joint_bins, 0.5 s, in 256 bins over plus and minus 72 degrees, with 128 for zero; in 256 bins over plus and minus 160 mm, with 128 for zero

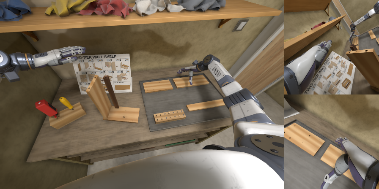R joints 46 49 -29 49 79 -67 -17, 623 -485 98, -17 30 -94, 98 8 -16, 96, tips 15 -36 106, 21 130 107, 4 130 108, -13 131 104, -30 124 84. L joints 61 58 -49 92 122 -54 -49, 594 204 352, 21 -48 -85, -35 78 -52, 30, tips 55 -104 75, 27 -144 97, 4 -153 102, -18 -145 97, -40 -123 85. Torso joints 802. Base. Head -14 52. Camera 123 -18 666, 60 -15 -79, -24 -97 0

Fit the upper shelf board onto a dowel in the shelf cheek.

134 125 125 106 110 152 115 255 128 128 128 128 128 128 128 128 128 128 128 128 128 128 128 128 128 128 128 128 128 128 78 128 128 128 128 128 128 128 128 128 128 128 128 128 128 128 128 128 128 128 128 128
